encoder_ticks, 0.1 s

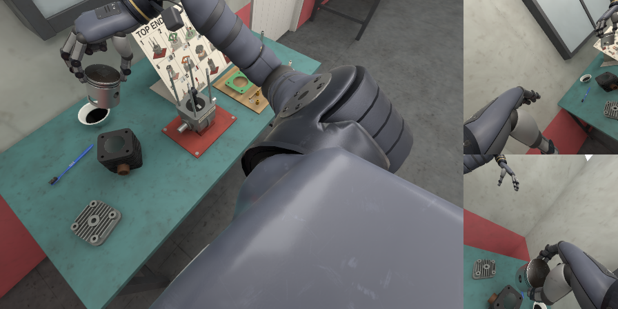R joints 31 44 -4 115 89 -78 -23, 498 -201 378, 22 36 -91, 45 78 42, 55, tips 16 10 125, 24 80 125, 6 80 125, -10 43 56, -22 42 51. L joints 13 48 42 124 87 -94 -10, 416 381 439, 37 -21 -90, -78 45 -43, 96, tips 15 12 123, 21 -106 124, 4 -106 125, -13 -107 122, -28 -104 102. Torso joints 724. Base. Head -56 61. Camera 82 -54 689, 27 -40 -88, -83 -56 0
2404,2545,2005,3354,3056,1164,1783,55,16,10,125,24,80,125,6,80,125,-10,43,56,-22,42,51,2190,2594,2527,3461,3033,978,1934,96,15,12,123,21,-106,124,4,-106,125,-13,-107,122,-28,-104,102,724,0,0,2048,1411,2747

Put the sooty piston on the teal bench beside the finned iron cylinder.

2398,2550,2013,3366,3060,1164,1789,40,18,40,119,22,65,123,6,65,122,-10,43,56,-21,41,52,2187,2593,2541,3469,3040,970,1938,96,15,12,123,21,-106,124,4,-106,125,-13,-107,122,-28,-104,102,724,39,0,2048,1411,2747
